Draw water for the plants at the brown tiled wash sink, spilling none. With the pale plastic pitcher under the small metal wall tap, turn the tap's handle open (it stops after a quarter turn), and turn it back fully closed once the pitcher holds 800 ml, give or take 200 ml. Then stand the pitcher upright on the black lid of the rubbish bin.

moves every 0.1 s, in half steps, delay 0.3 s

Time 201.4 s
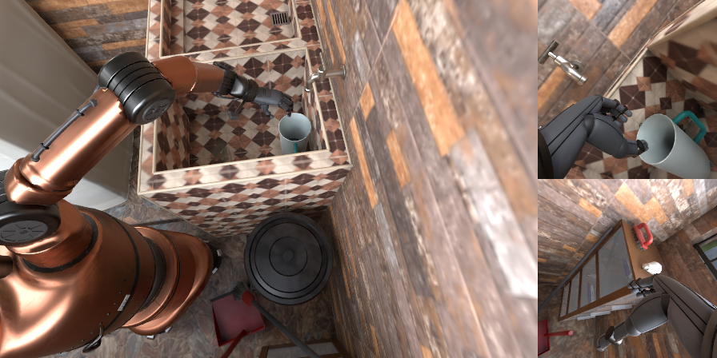C570 R450609196500600500578500437081t513490603i518589604m503590605r489590602e355546199 L500677371531595495405531502046t512490605i518431605m503431605r489431602e436589326

L502394513500498500500
L504394514501498498500t500503500i500497500m500497500r500497500
L506396513501496498500
L514406512t500502500i500497500m500498500r500498500
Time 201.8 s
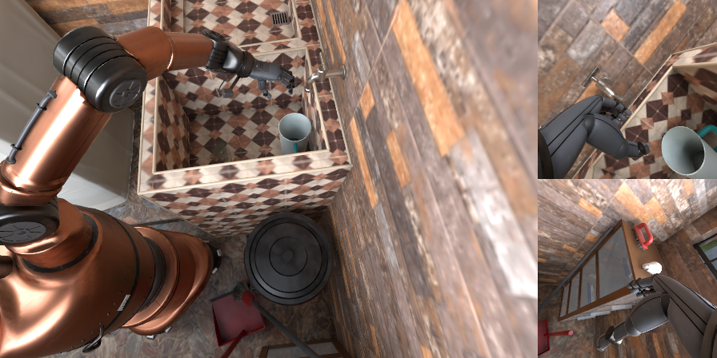C570 R450609196500600500578500437081t513490603i518589604m503590605r489590602e355546199 L500654374532595497405532501054t512494605i518428605m503428605r489427602e431576322

L533424514501498498500i500498500
L552446514504498498500
L566468513504496498500
L569484512
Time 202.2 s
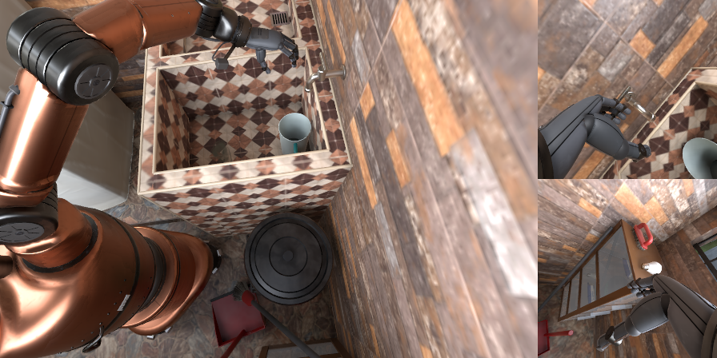C570 R450609196500600500578500437081t513490603i518589604m503590605r489590602e355546199 L503633377533595498405533499059t512496605i518425605m503425605r489425602e428570320

L554494510501498498500
L534498505501498498500
L515498502
hold
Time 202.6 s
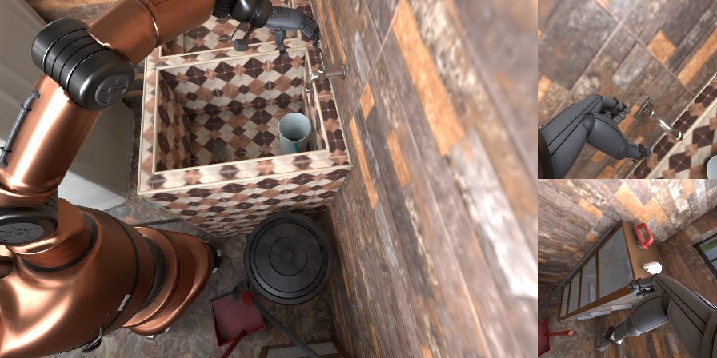C570 R450609196500600500578500437081t513490603i518589604m503590605r489590602e355546199 L517626379534594500406534498060t512497605i518424605m503425605r489424602e433579323

hold
L500500500
L502500501
L509508500500502500500
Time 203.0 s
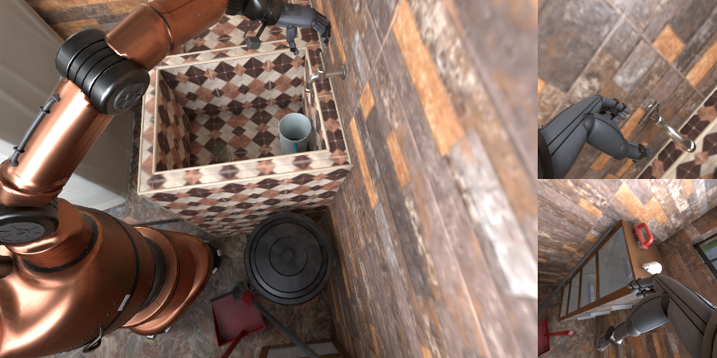C570 R450609196500600500578500437081t513490603i518589604m503590605r489590602e355546199 L520626380534594501406534498060t512497605i518424605m503425605r489424602e434581323

L516516500500506500500
L520528502500508500500
L516536504500506500500
L506540501
